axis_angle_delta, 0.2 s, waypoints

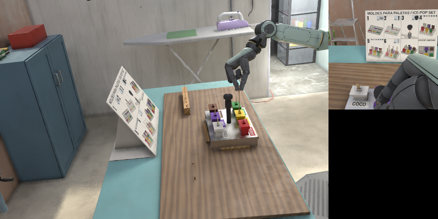R 464 309 212, -17 55 -82, 98 16 -9, 0, tips 19 44 149, 23 60 149, 8 54 76, -14 52 68. Base. Camera 205 1487 724, 41 -80 -44, -91 -40 -12

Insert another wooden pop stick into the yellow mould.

position: -0.1 0.0 -0.9; rotation: -0.93 0.36 -0.01 0.5; gripper: 0.0; thumb: 0.3 1.2 -0.4; index: 0.1 -0.4 -0.2; middle: 0.0 0.0 0.0; ring: 0.0 -0.1 0.0
base: 0.0 0.0 0.0
